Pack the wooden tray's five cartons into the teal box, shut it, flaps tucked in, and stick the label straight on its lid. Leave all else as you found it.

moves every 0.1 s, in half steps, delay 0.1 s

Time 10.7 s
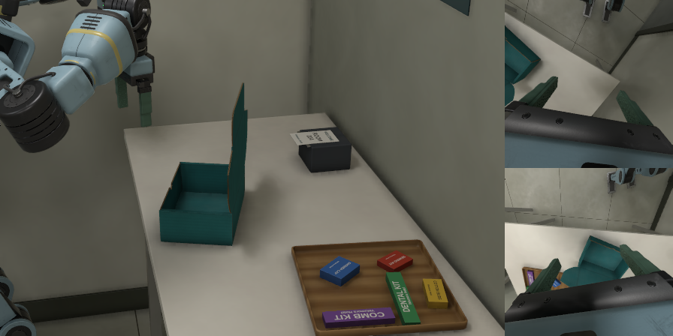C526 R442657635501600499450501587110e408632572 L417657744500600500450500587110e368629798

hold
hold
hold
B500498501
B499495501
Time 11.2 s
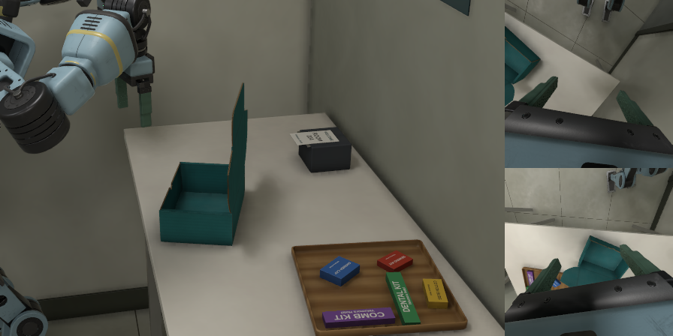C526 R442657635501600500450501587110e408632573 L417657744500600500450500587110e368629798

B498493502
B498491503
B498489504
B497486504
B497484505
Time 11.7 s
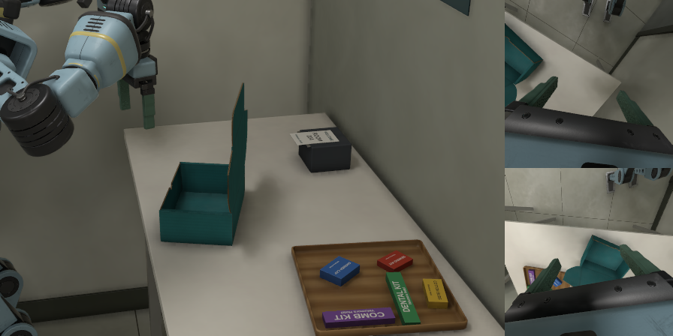C526 R444657632501600500449501586110e411632569 L417657741500600500449500586110e369629795

B497482506
B496480506
B495478507
B495477507
B495475508
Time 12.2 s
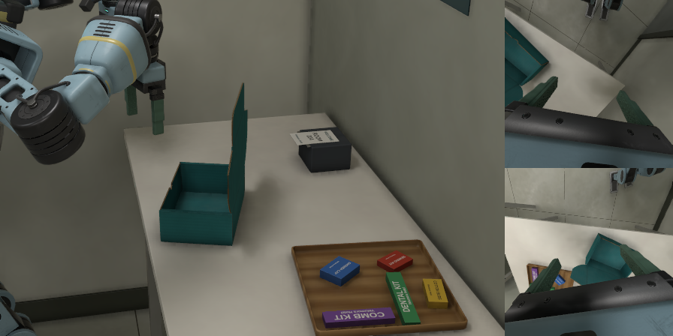C526 R449657624501600500447501585110e417632562 L420657733500600500447500585110e370629786

B495473509
B494471509
B494469509
B494468510
B493466511
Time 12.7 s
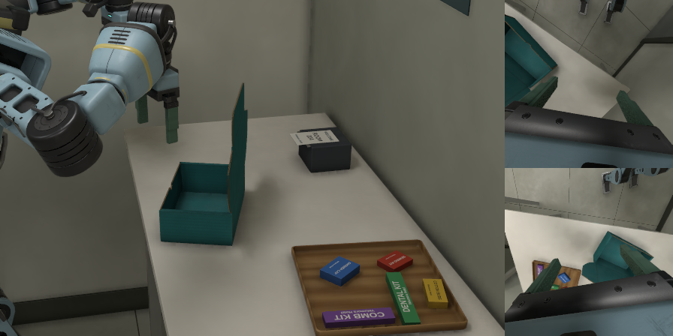C526 R457657613501600500444501583110e426632550 L424657721500600500444500583110e372629773

B493465511
B493464511
B493463512
B492462512
B492462512
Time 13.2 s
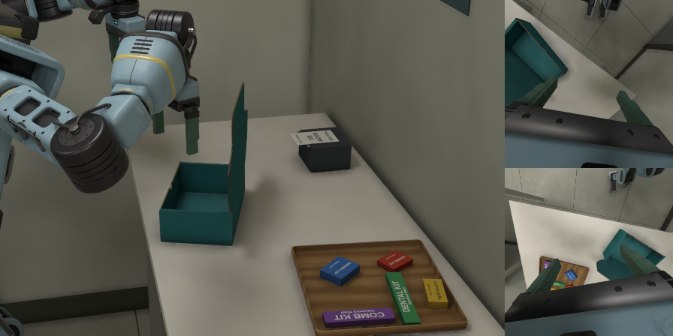C526 R467657600501600500441501580110e439632536 L429657706500600500441500581110e375629757

B492461512
B493460513
B493460513
B492460513
B492460512
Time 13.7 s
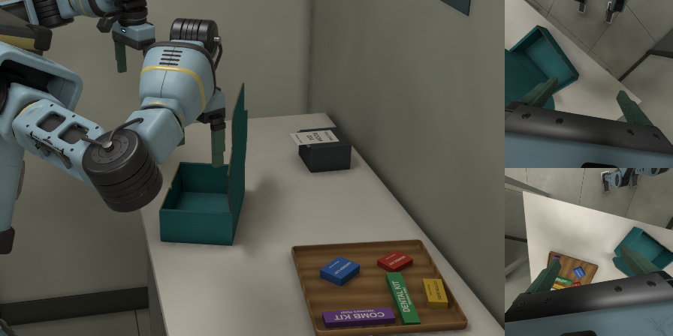C526 R478657587501600500437501577110e453632521 L436657691500600500437500578110e379629738

B492460512
B492460513
B492460513
B492460513
B492461512
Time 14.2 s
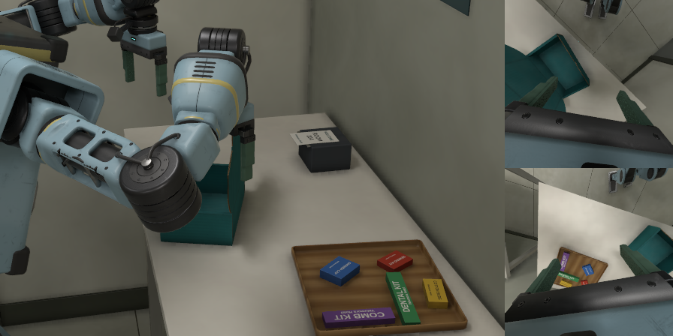C526 R489657574501600500434501575110e469632507 L443657677500600500434500575110e384629720

B493462512
B493462512
B493463511
B493465511
B493466511
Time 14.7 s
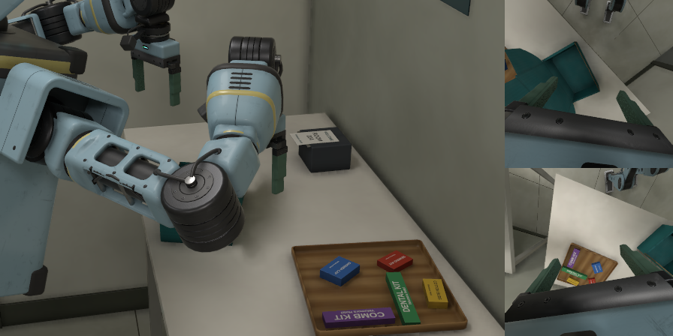C526 R503657561501600500430501571110e484632494 L451657661500600500430500572110e390629703

B493467511
B494468510
B494470509
B494472509
B494473508
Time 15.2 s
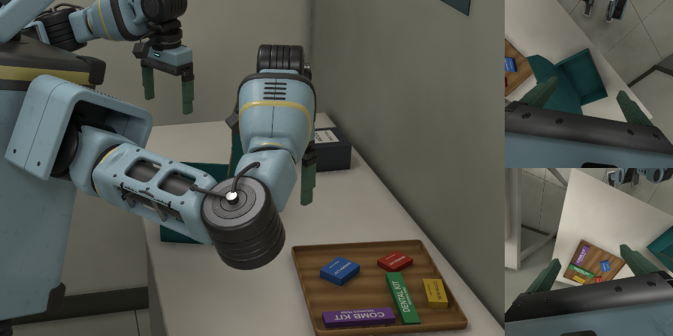C526 R514657551501600500427501569110e498632483 L458657649500600500427500569110e396629688

B495475508
B496477507
B496479507
B496481506
B496483506
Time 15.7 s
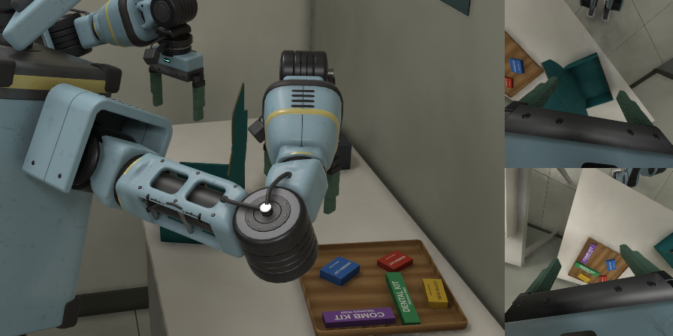C526 R522657544501600500425501566110e509632476 L464657641500600500425500567110e400629678

B497485505
B498487504
B498489503
B498492502
B499494502
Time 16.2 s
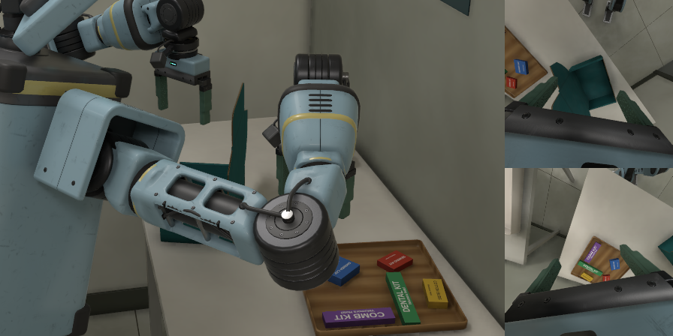C526 R527657541501600500424501565110e515632471 L467657636500600500424500566110e403629671

B499496501
hold
hold
hold
R512510509500512500460
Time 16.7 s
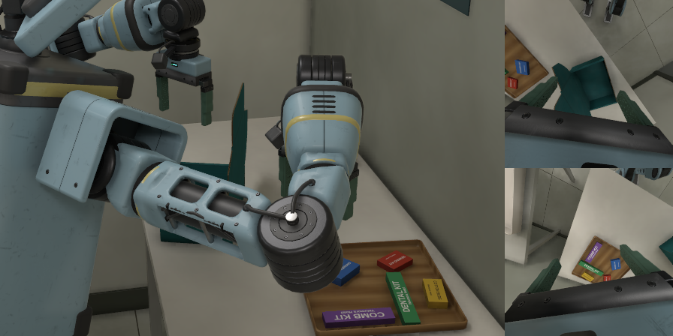C526 R528657540501600500424501565110e516632470 L467657635500600500424500565110e404629670

R528520520502524499460
R554530531510540494460
R575536536518554488463
R582542526525558484500
R577548512530556479500
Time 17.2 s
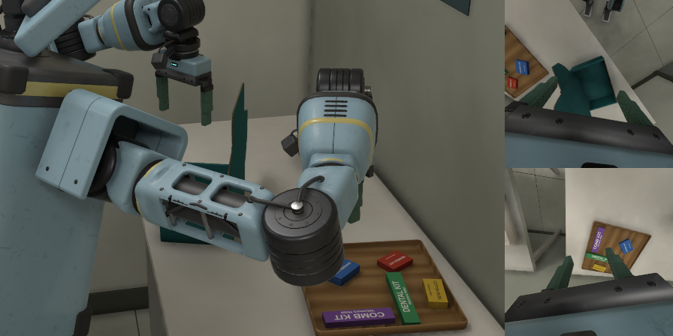C526 R541664547508599508450497587053e517631471 L467657635500600500424500565110e404629670

R568560499534556480500
R558568493538558483500
R554582492538560487500e451576464
R554594498536562495500
R551598518527560509500
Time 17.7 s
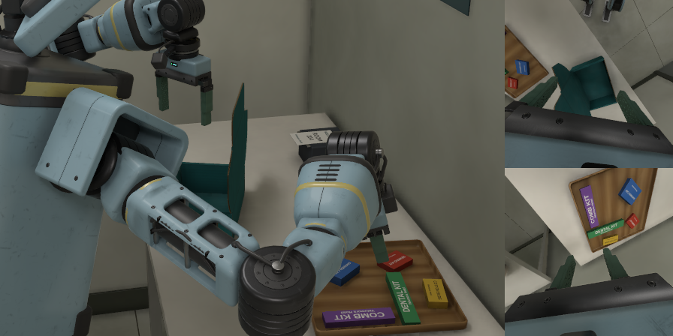C526 R556680546530592526494474596052e509648464 L467656635500600500424500565110e404629670

R548594539515554523500
R538568545504544526500
R529544541498536524500e567362584
R520530541496532524500e557386598 Le502504499
R519532546497536526500
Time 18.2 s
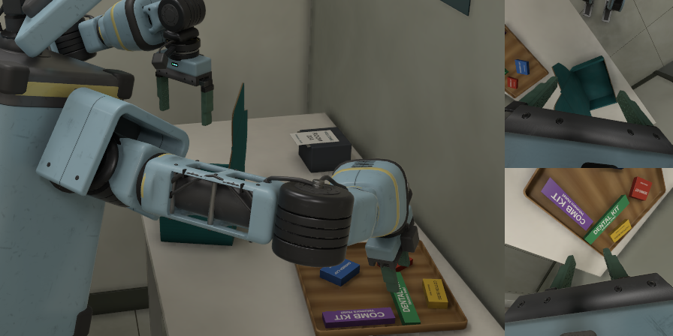C526 R568701555526594523542467585052e520628476 L468657635500600500424500565110e404629670

R522532564498548531500
R526534575498562532500
R525528579501570529500
R522528572502574525500
R521530563502574523500
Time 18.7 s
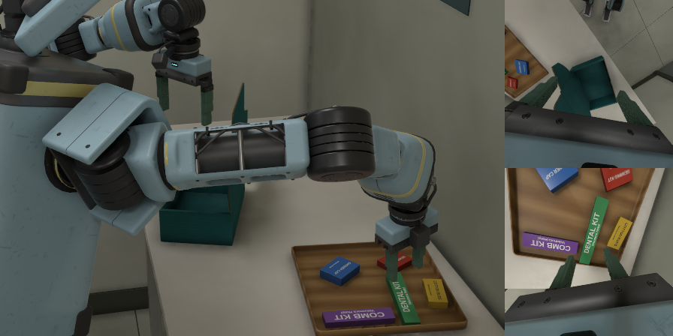C526 R575710574506599513588488547052e531616510 L467657635500600500424500565110e404629670

R515534554504564518500
R511536536503544511500
R508530519503524505500
R503516505502510501500
hold
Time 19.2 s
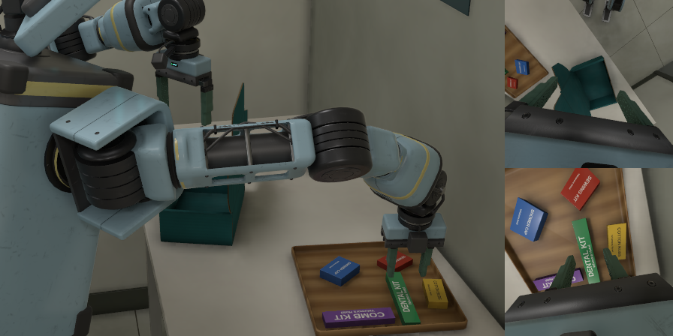C526 R578719584499599514600500505052e533625528 L467657635500600500424500565110e404629670

hold
R500500500
R499506502500500500497
R495520503499500502496
R491536504498500501497
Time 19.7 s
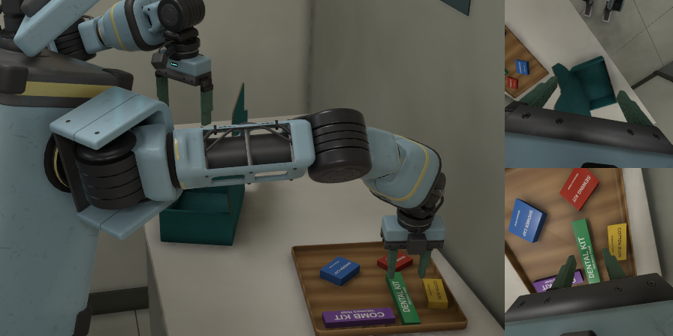C526 R578720584499599514600500504048e533625528 L467657635500600500424500565110e404629670

R490542506
R493542504500498500497
R498536501e498518516
R500528500501500498497e497508518
R500514500
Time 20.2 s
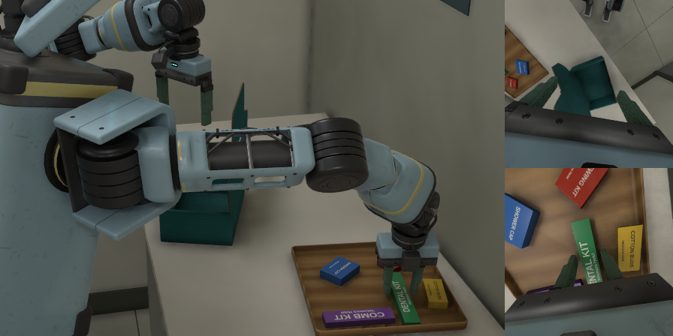C526 R576730585499599513600500505040e533631533 L467657635500600500424500565110e404629670

R500502500500500500497
hold
R500500500500500500497
hold
R500500500500500500497
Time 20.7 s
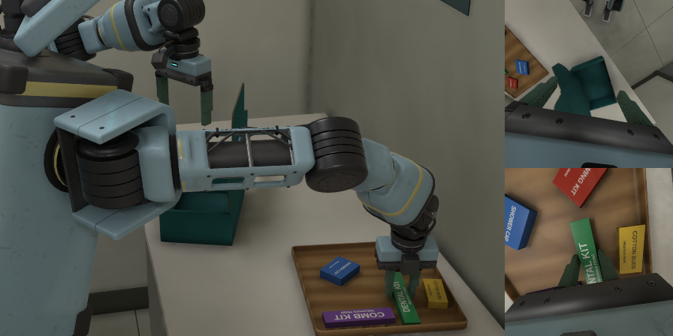C526 R576731585499599513600500505034e532631534 L467657635500600500424500565110e404629670

hold
R500500500500500500497
hold
hold
hold
R500494500 L497502505e492494506
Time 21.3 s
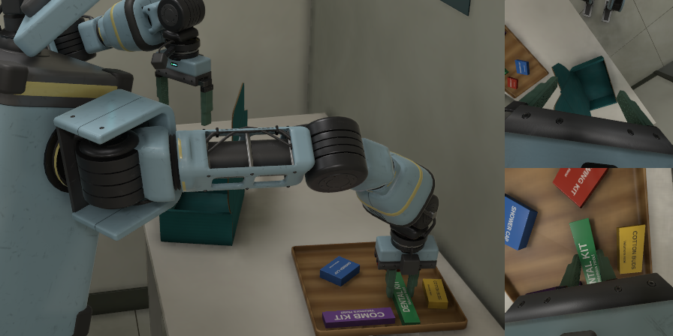C526 R576731585499599513600500505030e532631534 L467657635500600500424500565110e404629670

R499480498 L489506520500498500500e477484515
R493460496500496500500 L477512541500494500500e457476528
R485432494501492498500 L462520566500490500500e432468538
R472420482501486496500 L448530586500486500500e414472543
R453412473502478494500 L441528596500484500500e411492541
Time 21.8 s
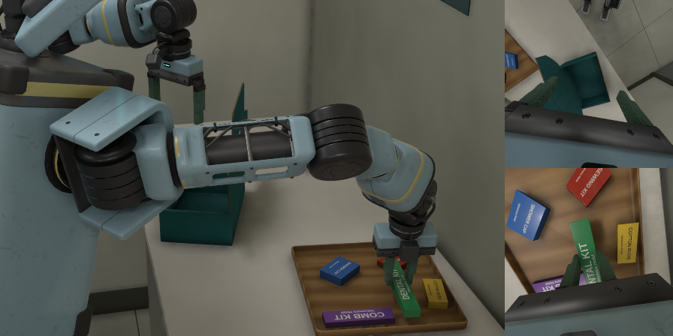C526 R574723584499599513600500508030e533624530 L463660643500600500422500562110e395625675

R430430459500468494500 L438536602499486502500e414520535
R419442454500460492500 L440532602500486500500e418524528
R408458449499456496500 L440532602500484500500e420520522
R401472445498456501500 L439534604500484500500e425520517
R399476444498454506500 L439534604500484500500e430518513
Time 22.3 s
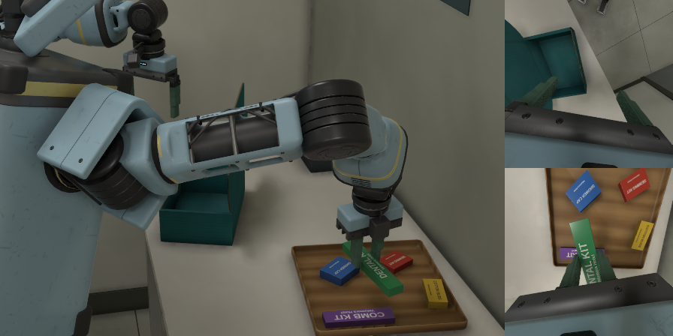C526 R553704572501599514591493542030e529606508 L445669674500600500413500549110e372627684

R399478442498448508500 L442534603502484501500e436516508
R403480443496448507500 L440532602502484501500e443514504
R409480445494450507500 L439534604500486500500e450512501
R423482455495456505500 L440534602500486500500
R445488467495470503500 L444532595501486502500
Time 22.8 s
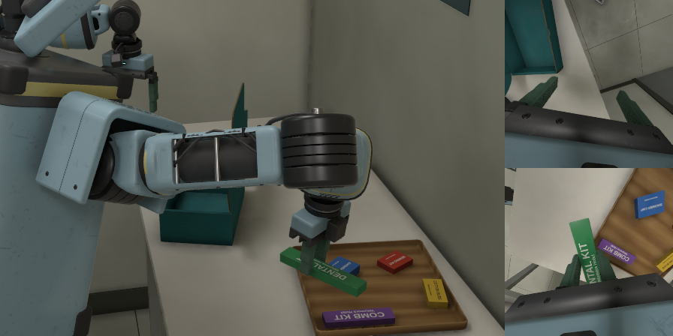C526 R529699559492599511566497575030e522608486 L431677699501600500407501537110e355631686

R468492479495482503500 L453526583501488502500
R487496488 L468518560500490500500
L478512536
L490506516502498501500
hold
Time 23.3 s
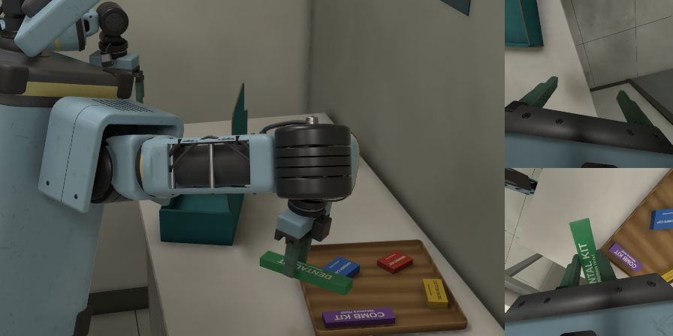C526 R521697555489599507553500585030e520609481 L420684718500600499404500528110e350634686

R502500501
hold
hold
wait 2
R499500496
R500502494500502500500
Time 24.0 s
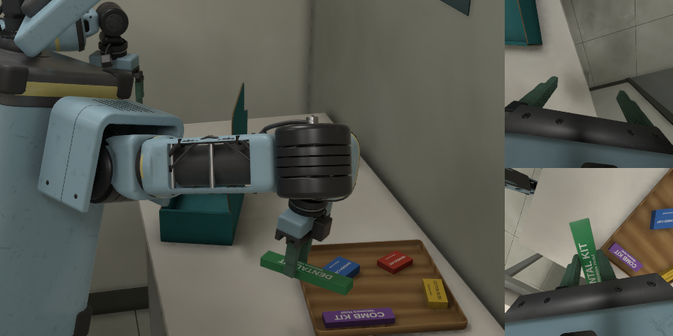C526 R521697555488599507553500585030e520609482 L419684719500600500404500527110e350634686

R498502493
R496504491500504500500e496518484
R492506490500506500500e495534474
R492508492e495546472
R489508495500502500500e496550476
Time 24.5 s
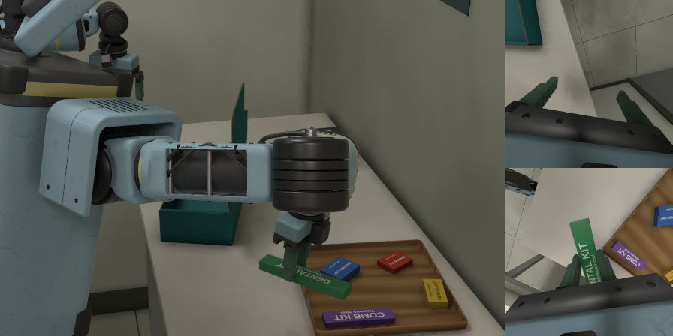C526 R520698552489599507556500583030e519613478 L419684719500600500404500527110e350634686

R488510499e498558483
R487508501e496564484
R487508503e497562487
R484508504e498554493
R481510508500498500500e498548499
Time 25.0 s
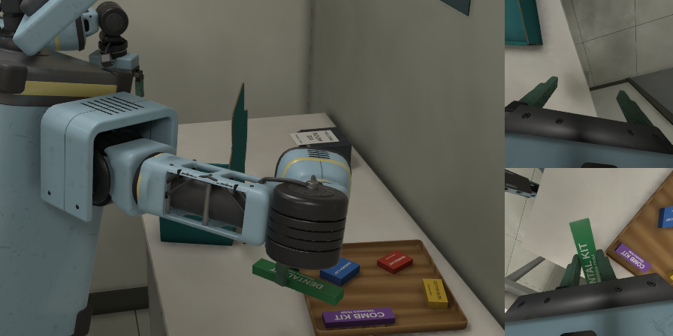C526 R517700552489599508557500582030e518629473 L419683719500600500404500527110e350634686

R480506513500496500500e500548506
R475508516500494500500e505544514
R471508523500492500500e509544521
R468510527500490500500e511546528
R467508531500488500500e513544530 L500502500
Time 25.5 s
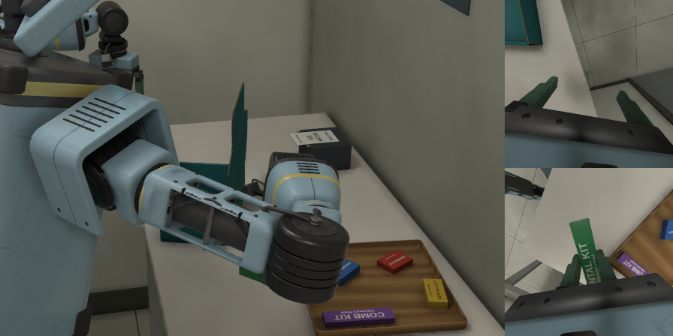C526 R511702556488599507553500585030e519641475 L419683719500600500404500527110e350634686

R466502534500484500500e515540539
R464500536500482500500e516538548
R461500537500480500500e518532550
R461498539501478502500e519526555
R463492540502478501500e518518558
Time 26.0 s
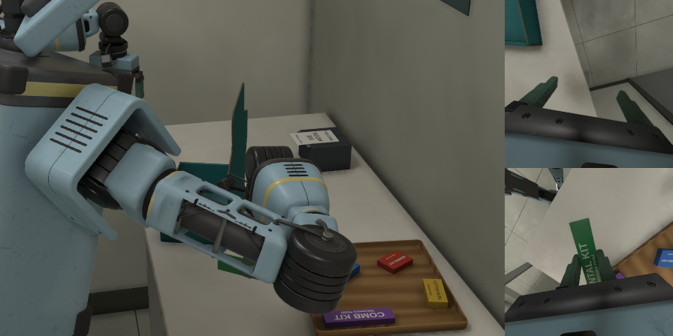C526 R501703565488599505540500592030e523652487 L419684719500600500404500527110e350634686

R461492537500476500500e519514561
R464490536500474500500e517504562
R467490533499474502500e515498560
R469486531499474502500e514492557
R472488528500476500500e513490553
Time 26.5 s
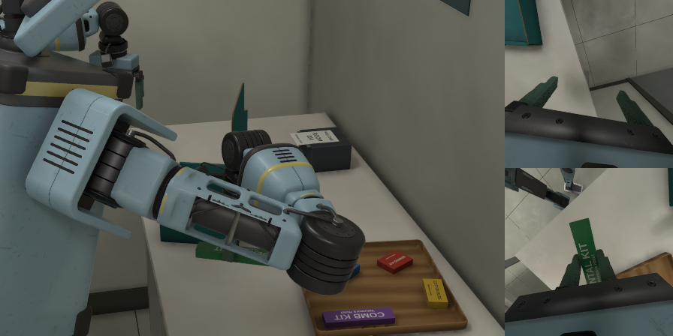C526 R491701576486599503517500599030e528655503 L419684719500600500404500527110e350634686

R475486524502476501500e511486546
R478488519500478500500e510482540
R483488516500480500500e509480536
R488490513500482500500e507482529
R491492510499486502500e505484522
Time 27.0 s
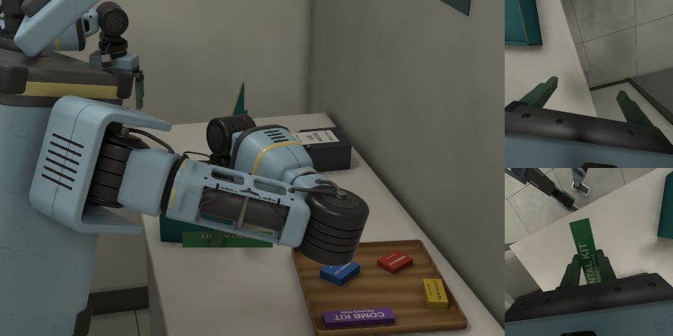C526 R485697582487599499495500600030e531651515 L419684719500600500404500528110e350634686

R494490509499490502500e504486518
R494494507500492500500e503490511
Re500494506
R499498502500498500500
R500500500500498500500
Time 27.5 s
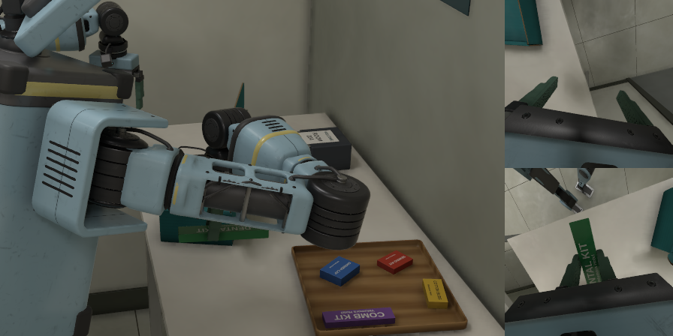C526 R483696584486599498486500599030e532647520 L419684719500600500404500527110e350634686

hold
hold
hold
R498500501500498500500
R491500512499490502500
R478500527498478506500
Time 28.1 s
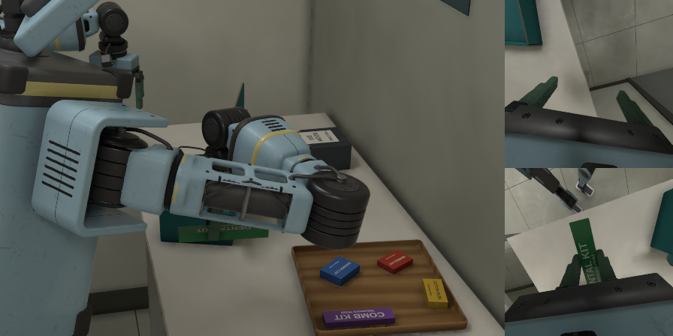C526 R483696584486599498485500599030e532648520 L419684719500600500404500527110e350634686

R452500541496462514500
R428498551494448521500
R418496561494438523500
R420494570495434519500
R440496587500438506500e451498630
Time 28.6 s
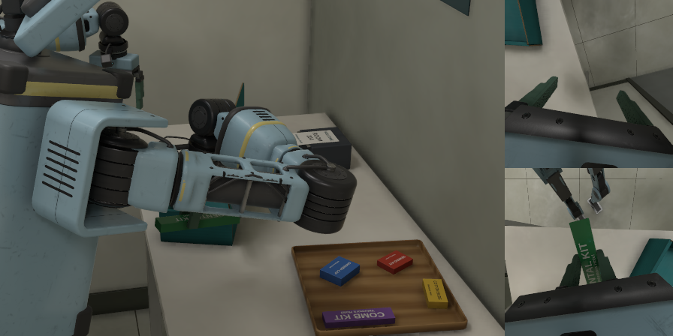C526 R468695596476596486448499585030e528652542 L419684719500600500404500527110e350634686

R466500607507446496500e445484622
R488504617514454487500e444478603
R501506620519460484500e445476585
R511512621518464486500e446478571
R516518620515466490500e446484564
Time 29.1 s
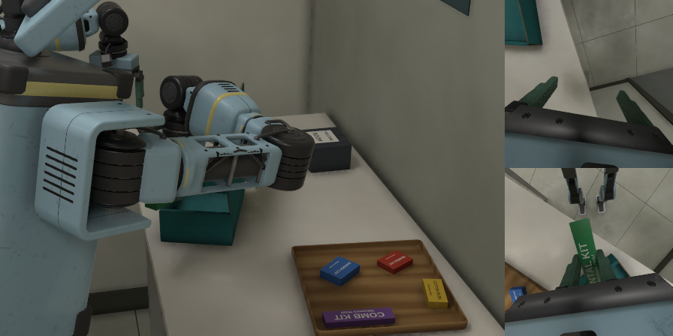C526 R459695621486597481415498553030e513649572 L419684719500600500404500527110e350634686

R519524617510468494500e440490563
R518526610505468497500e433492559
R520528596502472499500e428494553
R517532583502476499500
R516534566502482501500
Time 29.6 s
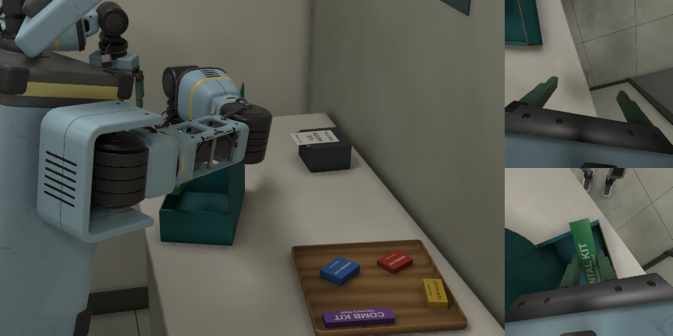C526 R463701654497599486402500522030e495646590 L419684719500600500404500527110e350634686

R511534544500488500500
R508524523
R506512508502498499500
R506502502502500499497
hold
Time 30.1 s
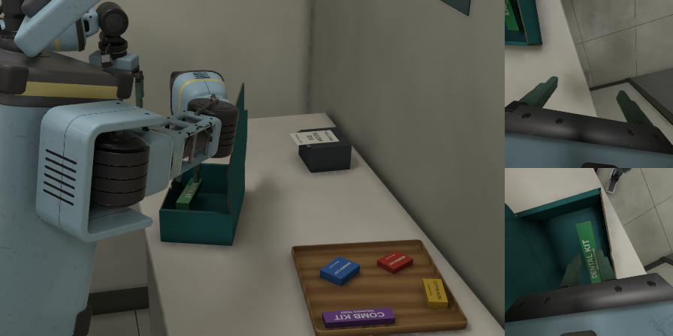C526 R465708664498599486401500511028e483647596 L419684719500600500404500527110e350634686

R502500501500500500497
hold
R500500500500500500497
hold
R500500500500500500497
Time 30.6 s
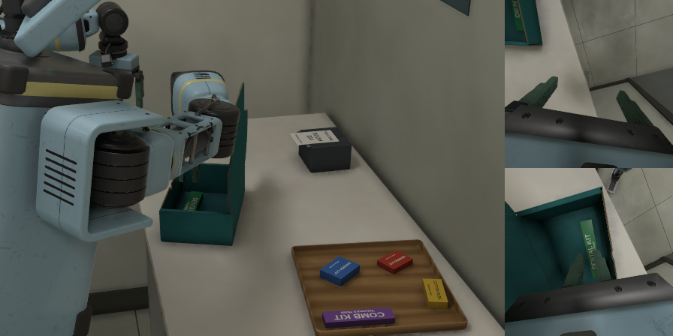C526 R466708664499599486401500511020e483647596 L419684719500600500404500527110e350634686

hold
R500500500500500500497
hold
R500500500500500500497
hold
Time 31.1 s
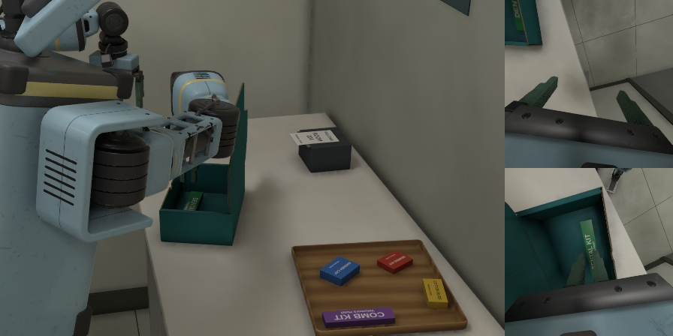C526 R466708664499599486401500511014e483647596 L419684719500600500404500527110e350634686

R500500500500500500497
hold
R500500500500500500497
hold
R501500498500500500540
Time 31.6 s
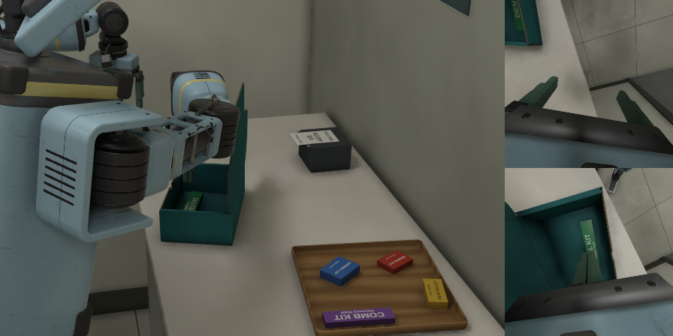C526 R466708664499599486401500511000e483647596 L419684719500600500404500527110e350634686

R500496485500502494540
R498490468500504485540
R494478445495504472540
R489466423488502460540
R492456405486502453527e519446497
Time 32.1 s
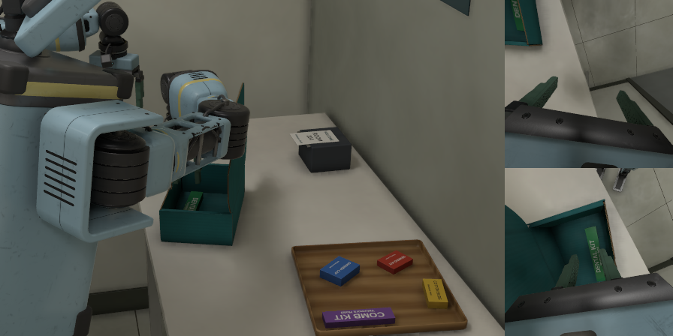C526 R465707659506599486401508513039e488646594 L419684719500600500404500527110e350634686

R497452394486504453500e519410499
R515456388495510464500e533392486
R530468386506514479500e555408463
R548476391518520496500e586438432
R561490396528524510500e611468399
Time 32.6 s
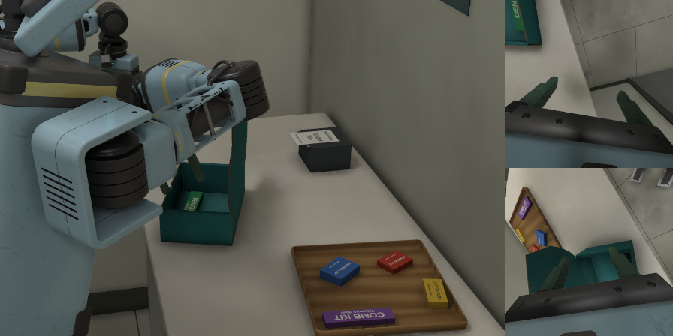C526 R466696633541588478412545516073e498625589 L419684719500600500404500527110e350634686

R573496410535524517500e619486370
R582496424538522520500e610496349
R594498440535516516500e592514340
R609500454531506506500
R618504475528498497500
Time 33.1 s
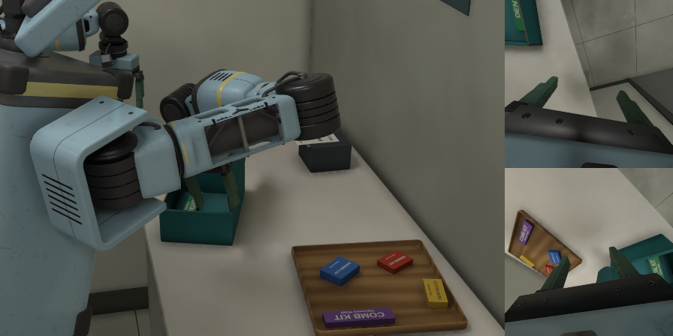C526 R488693607528596502415524546073e526622554 L419684719500600500404500528110e350634686

R622512491523496492500
R624522502521500491500
R623534506522506495500e507524417
R619546504522510502500e504524431
R615552503523514506500
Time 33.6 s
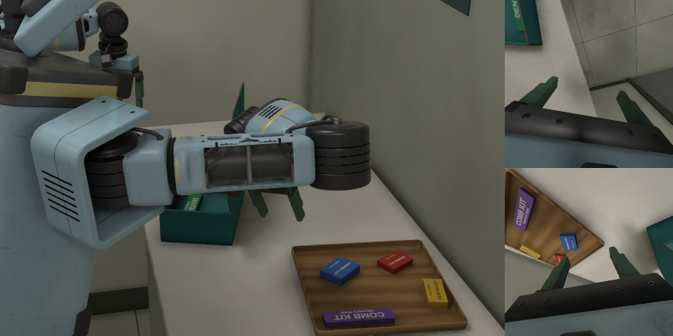C526 R521698604532592523416517551073e533628523 L419684719500600500404500527110e350634686

R603562502521518508500
R590566505519518507500
R565566503515514506500
R537554501
R514532502504504501500
